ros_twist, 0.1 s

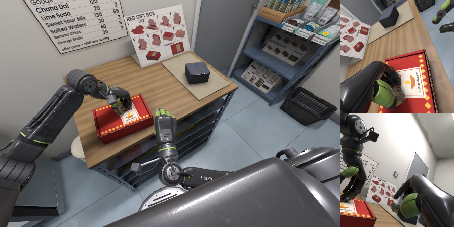R 398 -79 995, 90 -6 -43, 41 -23 88, 2, tips 15 34 124, 16 59 126, 6 43 74, -10 40 66, -21 39 60. L 512 46 943, -7 11 -99, -56 81 13, 29, tips 15 -24 124, 21 -68 125, 4 -69 125, -12 -71 122, -28 -73 109. Base. Head -20 54. Camera 88 -25 1430, 55 -20 -81, -34 -94 0

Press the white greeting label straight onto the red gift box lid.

right_twist: {linear: {x: 0.000, y: 0.000, z: 0.000}, angular: {x: 0.00, y: 0.00, z: 0.00}}
right_gripper: {position: 0.002}
right_thumb: {thumb_x: 0.000, thumb_y: 0.000, thumb_z: 0.000}
right_index: {index_x: 0.000, index_y: 0.000, index_z: 0.000}
right_middle: {middle_x: 0.000, middle_y: 0.000, middle_z: 0.000}
right_ring: {ring_x: 0.000, ring_y: 0.000, ring_z: 0.000}
right_little: {little_x: 0.000, little_y: 0.000, little_z: 0.000}
left_twist: {linear: {x: -0.003, y: 0.003, z: 0.001}, angular: {x: 0.00, y: 0.00, z: 0.00}}
left_gripper: {position: 0.036}
left_thumb: {thumb_x: 0.000, thumb_y: 0.000, thumb_z: 0.000}
left_index: {index_x: 0.000, index_y: 0.000, index_z: 0.000}
left_middle: {middle_x: 0.000, middle_y: 0.000, middle_z: 0.000}
left_ring: {ring_x: 0.000, ring_y: 0.000, ring_z: 0.000}
left_little: {little_x: 0.000, little_y: 0.000, little_z: 0.000}
cmd_vel: {linear: {x: 0.000, y: 0.000}, angular: {z: 0.00}}
head: {pan: 0.00, tilt: 0.00}
